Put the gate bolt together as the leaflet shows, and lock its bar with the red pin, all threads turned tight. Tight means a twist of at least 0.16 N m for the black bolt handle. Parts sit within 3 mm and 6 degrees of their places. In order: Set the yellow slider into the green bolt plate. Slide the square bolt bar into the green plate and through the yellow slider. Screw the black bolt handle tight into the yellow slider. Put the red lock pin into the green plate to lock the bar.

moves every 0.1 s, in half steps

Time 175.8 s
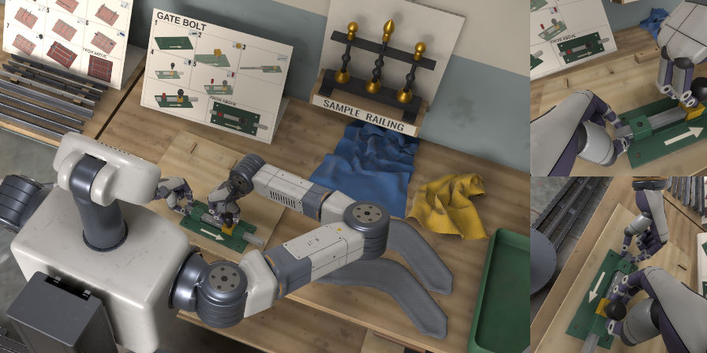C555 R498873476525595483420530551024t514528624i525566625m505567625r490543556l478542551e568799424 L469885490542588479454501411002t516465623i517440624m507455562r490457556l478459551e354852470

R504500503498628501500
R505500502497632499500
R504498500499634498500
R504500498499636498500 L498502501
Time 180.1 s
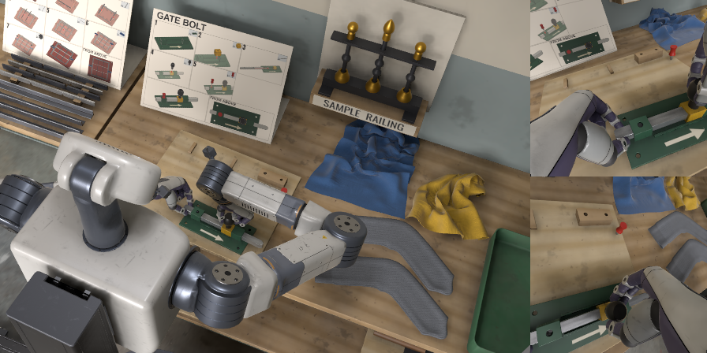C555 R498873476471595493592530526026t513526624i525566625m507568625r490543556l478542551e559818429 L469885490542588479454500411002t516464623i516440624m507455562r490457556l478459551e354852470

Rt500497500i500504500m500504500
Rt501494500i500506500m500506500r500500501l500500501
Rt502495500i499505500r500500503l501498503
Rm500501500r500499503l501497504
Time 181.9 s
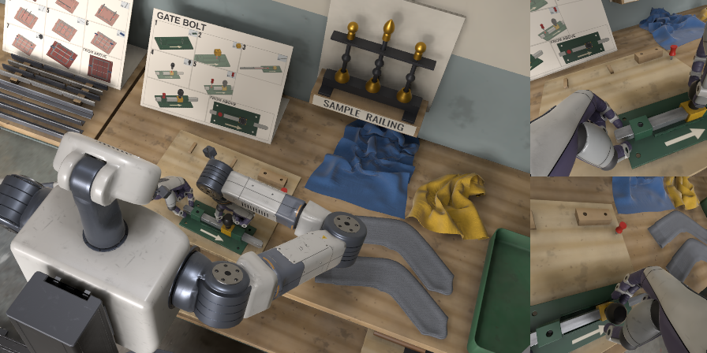C555 R498873476471595493592530525036t515521624i524572625m507573625r490540566l479539559e559819429 L469885490542588479454500411014t515473624i515432625m507455564r490458558l478459553e354852470

Lm500500506r500502506l501501505
R504486500500498500500e507482501 L496490502m499500506
R512470501502496499500e517458503 L490474507m499500505r500500503l501501504
R522456496509488500500e531446485 L503458514m500501503r500500502l500500502
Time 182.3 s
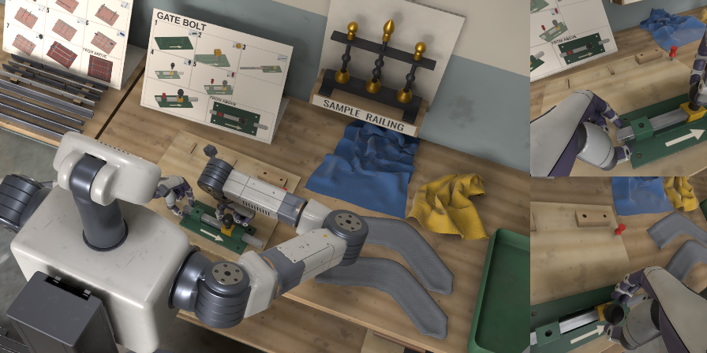C555 R498871476471595493592530526036t515521624i524572625m507573625r490540566l479539559e560815430 L468883490542588479454500411016t515475625i515432626m506457572r490459564l479461558e354851471

R531454490517480503500t500501500e542452459 L528448522i499500500m500500502r500500502l500500502
R538464482524468504500 L565458524500498500500
R543478474531458505500m500499500 L596474524t500501500i500499500
R545488469536450505500 L615488522
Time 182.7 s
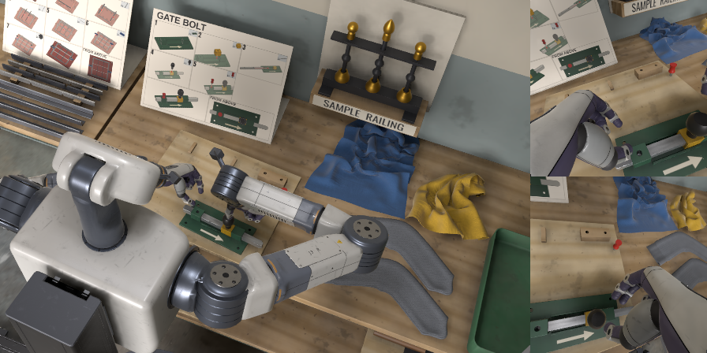C555 R505864473469595501584527547035t515522624i524572625m507572625r490540566l479539559e569808418 L478875495542588479455500411016t515475625i515431626m506457574r490459565l479461560e365853477

R546492466540446505500 L620492522500498500500
R545496465540446505500 L618494523e623508520
R541498466540448505500 L618494523500496500500e620500517
R537498471534456506500 L618492523e618492514
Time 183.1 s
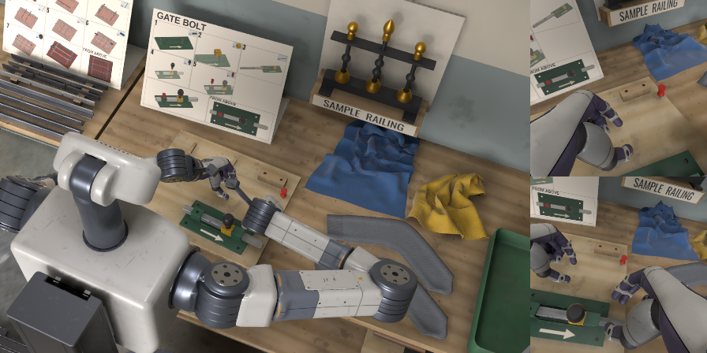C555 R513863468464592513562513578035t515522624i524572625m507572625r490540566l479539559e578804388 L500874500542588479455500410017t515476625i515431626m506457574r490459565l479461560e389856481

R531498476529462504500 L618494523t500501500i499499500e617488507
R523498484521472503500 L609492522502498499500e606482504
R516500488514480502500 L599494521e596478500
R508500494510490502500 L579494515e575478499
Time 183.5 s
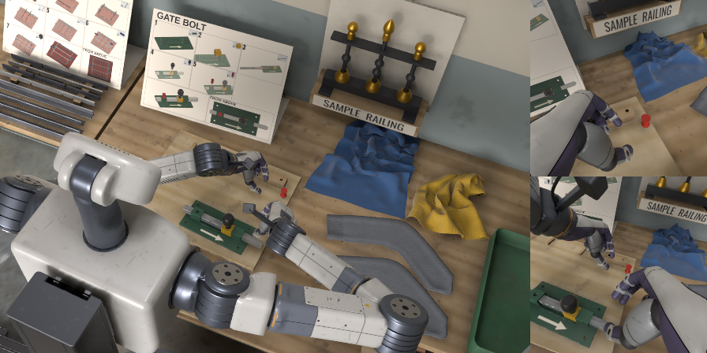C555 R518863464458589519544501590035t515522624i524572625m507572625r490540566l479540559e579800370 L521873504542588480456500410018t515476625i515430626m506457574r490459565l479461560e410852483

L559498511500498500500e555482498
L533498508
R500500500
L503500501
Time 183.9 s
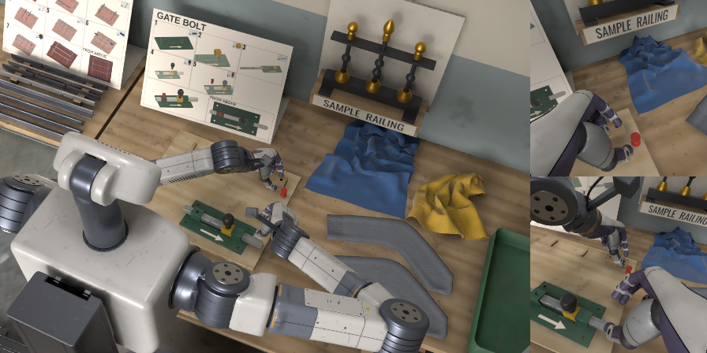C555 R518863464458588520542500591035t515522624i524572625m507572625r490540566l479539559e578799369 L530872506542588480457500410018t515477625i515430626m506457574r490459565l479461560e418850483

hold
hold
L504512498
L509524496t500499500i500501500
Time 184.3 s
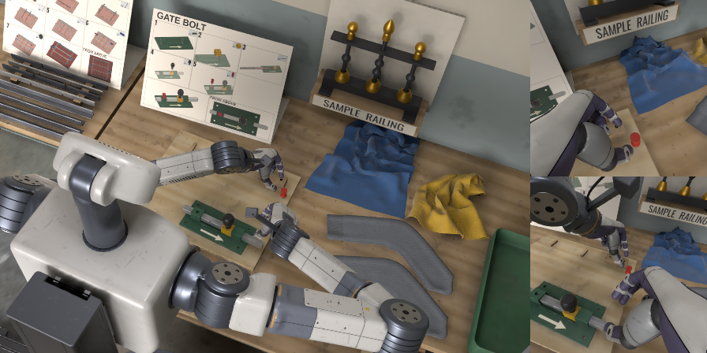C555 R518863464458588520543500590035t515522624i524572625m507572625r490540566l479540559e578799369 L530873506542588480457500410018t515477625i515430626m506457574r490459565l479461560e418850483

L515538490
L519542489t500498500i500502500
L519538489
L514530493
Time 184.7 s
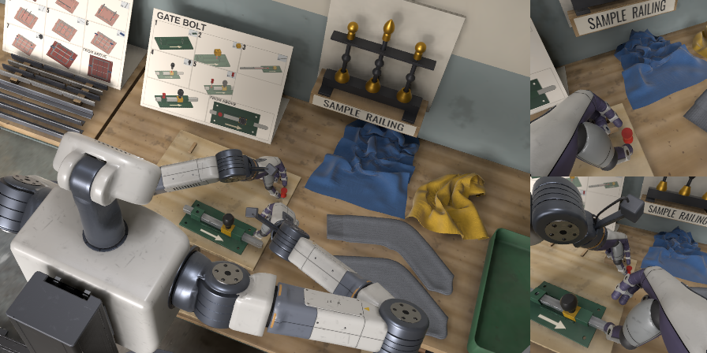C555 R518863464458588520543500590035t515522624i524572625m507572625r490540566l479540559e578799369 L533879504542588480457500410017t515475625i515431626m506457574r490459565l479461560e420851479

L509518496
hold
L499502498499498498500
Lt500495500i500506500
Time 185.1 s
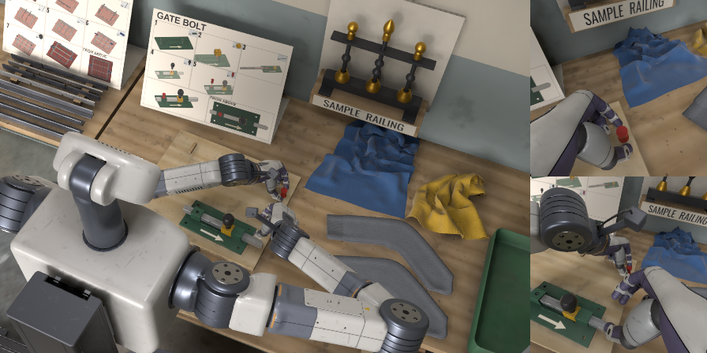C555 R518863464458588520543500590035t515522624i524572625m507572625r490540566l479540559e578799369 L534882503543588480457500410016t515475625i515431626m506457574r490459565l479461560e421852478

hold
Lt500495500i500507500
Lt500495500i501507500
Lt500495500i501506500
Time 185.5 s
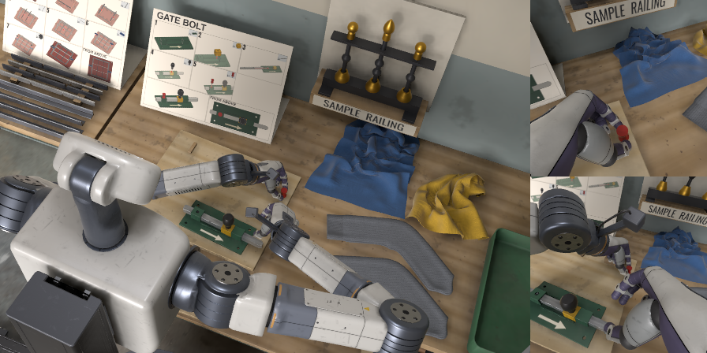C555 R518863464458588520543500590035t515522624i524572625m507572625r490540566l479540559e578799369 L534882503543588480458500409006t515469625i515439626m506457574r490459565l479461560e421852478

Lt500495500i501507500
Lt500499499i500503499
Lt500494498i501508497m500500499l500500499
Lt501488496i502513495m500500497r500500497l501500497
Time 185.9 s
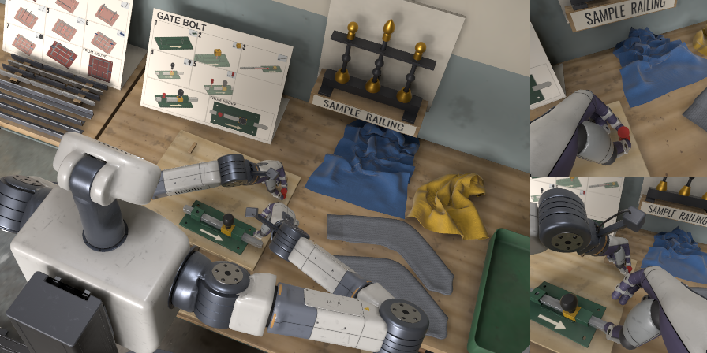C555 R518863464458588520543500590035t515522624i524572625m507572625r490540566l479540559e578799369 L534882503543588480458500409003t515468625i516442626m506457574r490459565l479461560e421852478

Lt502484495i503514495
Li502513495m500500497r500500497
Li502514495m500500497r500500497l501500498
Lm500500497l500500498
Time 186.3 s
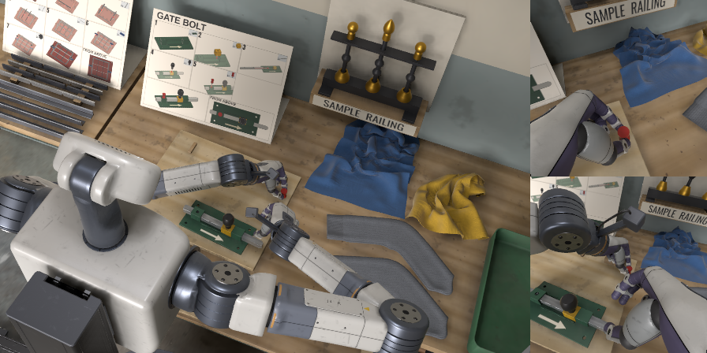C555 R518863464458588520543500590035t515522624i524572625m507572625r490540566l479540559e578799369 L534882503543588480458500409002t515466624i516443625m506456570r490459562l479461556e421852478

Lm500500497r500500497l500500498
Lm500500497r500500497l500500498
hold
L500490500m500500497r500499497l500499498
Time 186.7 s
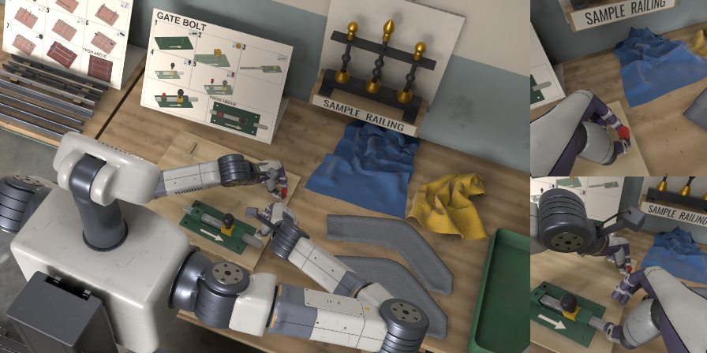C555 R518863464458588520543500590035t515522624i524572625m507572625r490540566l479540559e578799369 L534882503543588480458500409002t515466624i516443626m506456567r490460559l479461554e421852478

L500476500501502502500
L485460496
L459456489m500499498r499499499l500499499
L429462481e436512516
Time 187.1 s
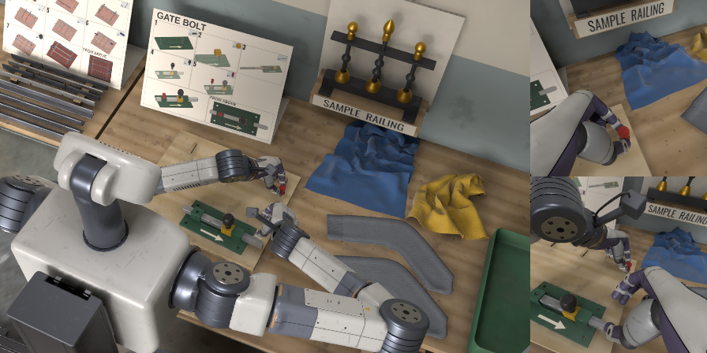C555 R518863464458588520543500590035t515522624i524572625m507572625r490540566l479540559e578799369 L531876502542588480457500410002t515466624i516443626m506456564r490459557l478459552e418852480

L405474475e415518513
L393482472
L387488469
L386488471
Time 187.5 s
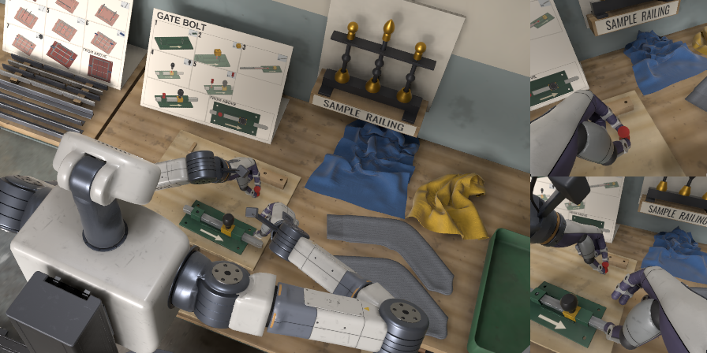C555 R518863464458588520543500590035t515522624i524572625m507572625r490540566l479540559e578799369 L512872497542588480457500410002t515466624i516443626m506455563r490458556l478459552e401856481

L385488469
L385488469
L387488469e389494492
L393492472
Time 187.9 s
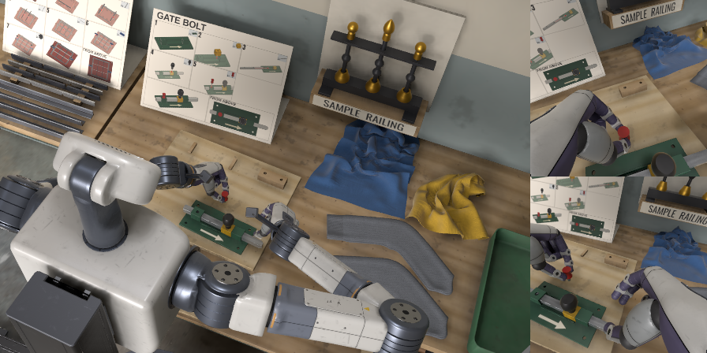C555 R518863464458588520543500590035t515522624i524572625m507572625r490540566l479540559e578799369 L491870491543588480457500409002t515466624i516443626m506455563r490458556l478459552e381857478

L403498474
L428510480
L459522489
L483526497
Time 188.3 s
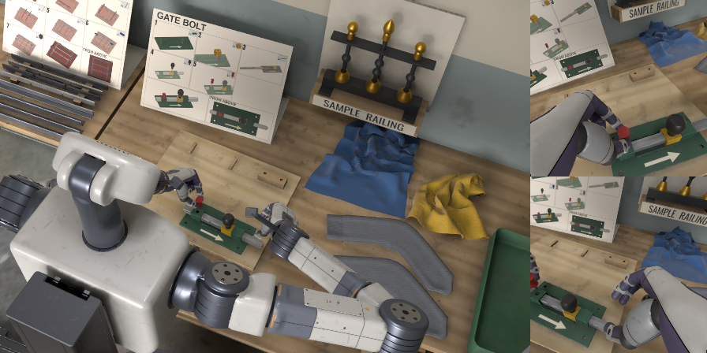C555 R518862464458588520543500590035t515522624i524572625m507572625r490540566l479540559e578799369 L476871487542588480457500410002t515466624i516443626m506455563r490458556l478459552e366855475

L497518499
hold
hold
L500500500
hold
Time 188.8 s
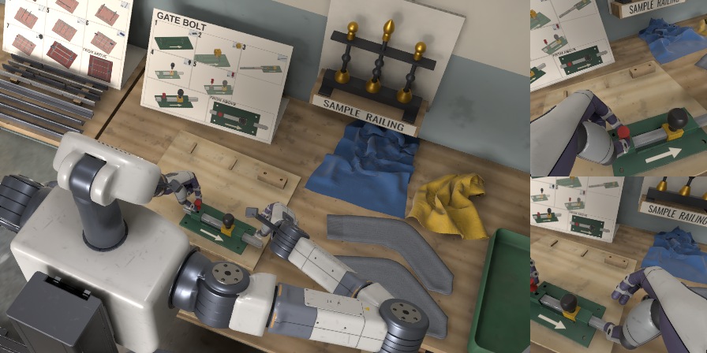C555 R518863464458588520543500590035t515522624i524572625m507572625r490540566l479540559e578799369 L476873487542588480457500410002t515466624i516443626m506455563r490458556l478459552e365855474

L499504503
L499510503
L498514501
L500514500
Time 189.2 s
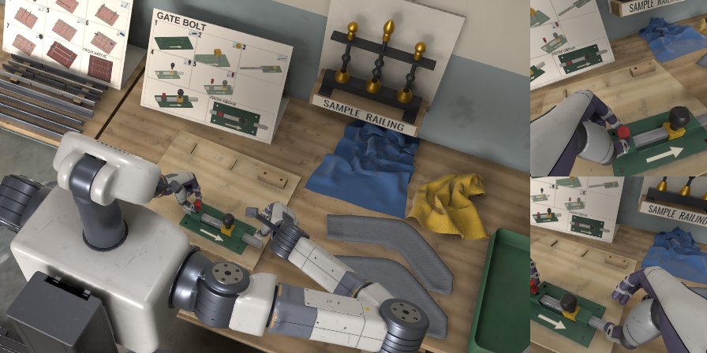C555 R518863464458588520543500590035t515522624i524572625m507572625r490540566l479540559e578799369 L476875487542588480457500410002t515466624i516443626m506455563r490458556l478459552e364855473

L500514500
L502512499
L502512499
L500512500
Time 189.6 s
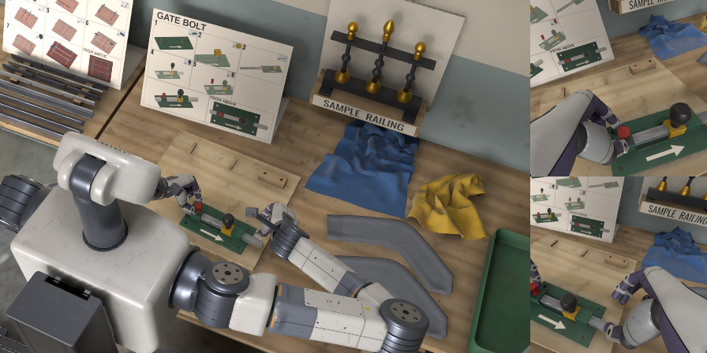C555 R518863464458588520543500590035t515522624i524572625m507572625r490540566l479540559e578799369 L476877487542588480457500410002t515466624i516443626m506455563r490458556l478459552e364856472

L500514500
L500514500
hold
hold
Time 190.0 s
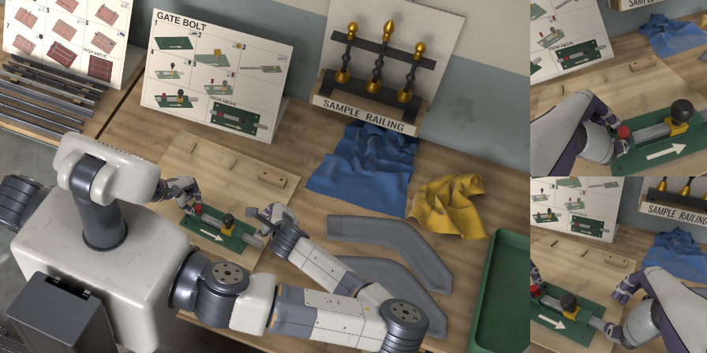C555 R518863464458588520543500590035t515522624i524572625m507572625r490540566l479540559e578799369 L476879487542588480457500410002t515466624i516443626m506455563r490458556l478459552e363856471

hold
Lt501492498i501507498
Lt500501500i500501500
Lt500502500i500498500
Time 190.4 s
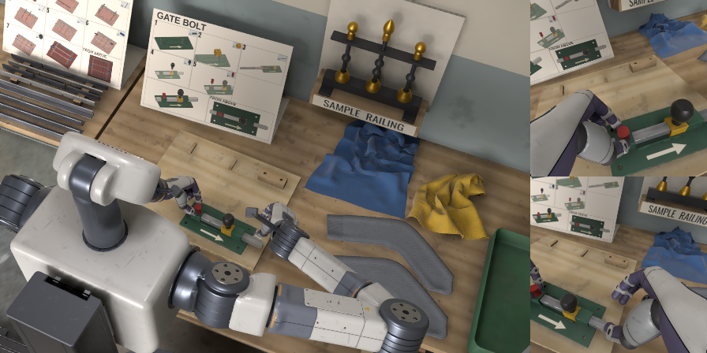C555 R518863464458588520543500590035t515522624i524572625m507572625r490540566l479540559e578799369 L476879487542588480457500410003t515467624i516442626m506455563r490458556l478459552e363856471

Lt500504500i500496500
Lt500510500i499488499m500500502r500501502l500500502
Lt500510500i499488499m500499504l500501504
Lt500505500i499492500m500500505r500501506l500501503
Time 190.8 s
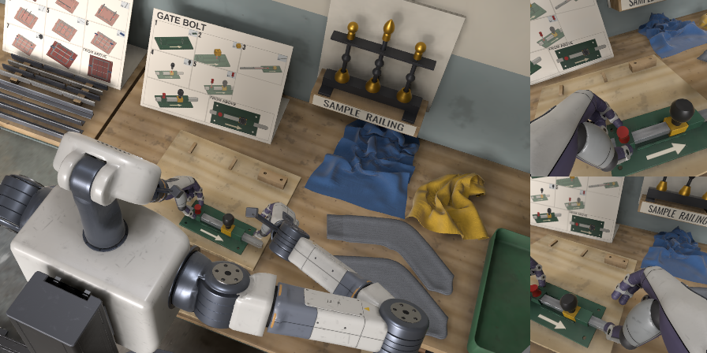C555 R518863464458588520543500590035t515522624i524572625m507572625r490540566l479540559e578799369 L476879487542588480457500410019t515477624i515431625m506455566r490459558l478459554e363856471

Li500498500m500503505r500501504l501502504
L496494502m500503505
L491480504m500501505r500500502l501501504
L479464512t500501500i500499500m500499504r500500502l501500502e484480521
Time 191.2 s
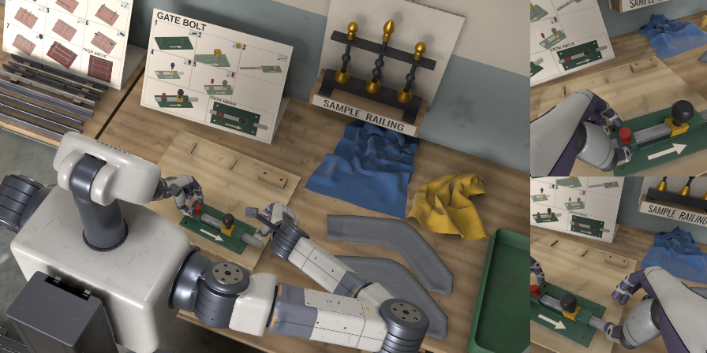C555 R518863464458588520543500590035t515522624i524572625m507572625r490540566l479540559e578799369 L475877487542588480457500410018t515476624i515430625m506457572r490460563l479461558e363856472

L469448519m500500502r500500502e474468528
L456436528t500502500i500497500m500499501r500500502l500500501e463458534
L447428537t500502500i500498500r500500502e451448533
L442430542t500503500i500497500
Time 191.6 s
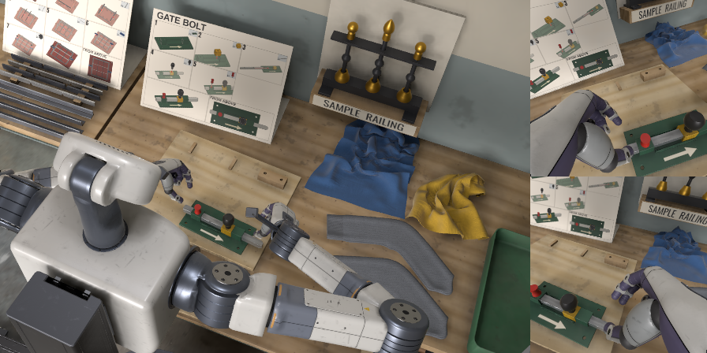C555 R518863464458588520543500590035t515522624i524572625m507572625r490540566l479540559e578799369 L466865493542588480457500410022t515478624i515428625m507456574r490460565l478461559e356849477

L444436541m500500501
L456450533
L468462525
L480478514
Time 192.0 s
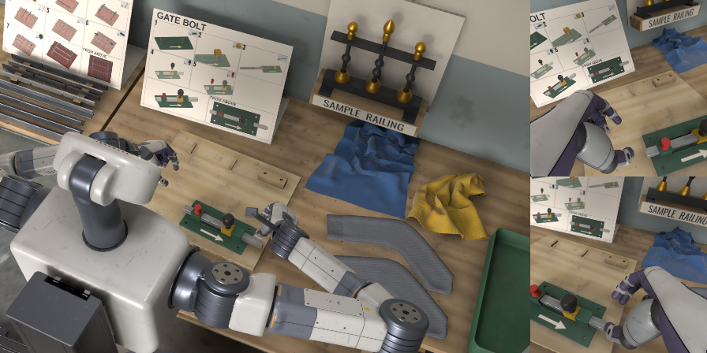C555 R518863464458588520543500590035t515522624i524572625m507572625r490540566l479540559e578799369 L458856498542588480457500410024t515480624i515426625m507456575r490460566l478461560e348839481

L490488507
hold
hold
hold
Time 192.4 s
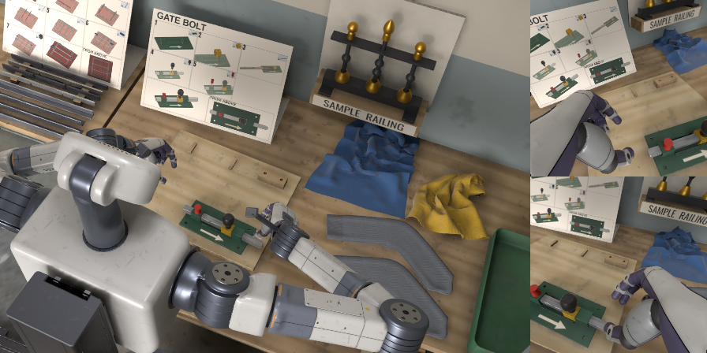C555 R518863464458588520543500590035t515522624i524572625m507572625r490540566l479540559e578799369 L458855499542588480457500410024t515480624i515426625m507456575r490460566l478461560e346838481

hold
hold
hold
hold
